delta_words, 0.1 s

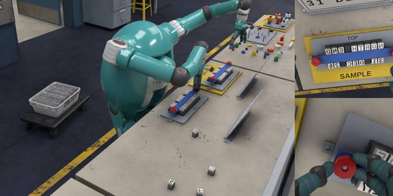R 315 891 1664, 1 100 0, -13 0 -99, 23, tips 0 -21 145, 12 20 146, -12 20 146. L 563 706 1879, 0 100 0, -66 0 -75, 126, tips 0 75 145, 12 -74 147, -12 -74 147. Base. Camera 954, 2 51 86, 100 -4 0

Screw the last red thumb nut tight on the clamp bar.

R right 0 tipaway 0 open 7t500496500i500504500m500503500 L right 0 B500500500
